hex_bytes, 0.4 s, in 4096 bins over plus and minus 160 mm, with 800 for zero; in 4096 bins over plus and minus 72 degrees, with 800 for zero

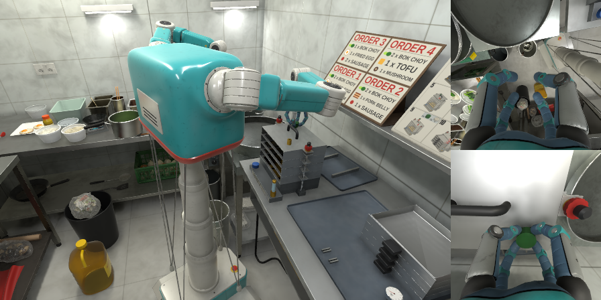R 311 502 1062, 1 100 0, 49 -1 87, 28, tips 0 -19 123, 20 0 122, 0 22 123, -21 0 123. L -40 424 1315, 0 100 0, 75 0 -66, 40, tips 0 26 123, 26 0 123, 0 -27 123, -27 0 123. Base. Camera 746, -1 52 86, 100 2 0

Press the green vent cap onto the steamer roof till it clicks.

80480180C80080080090180073F8038B18008108008BA806733800807800800800800800800AFB800800800800800800800800800800800800800800800
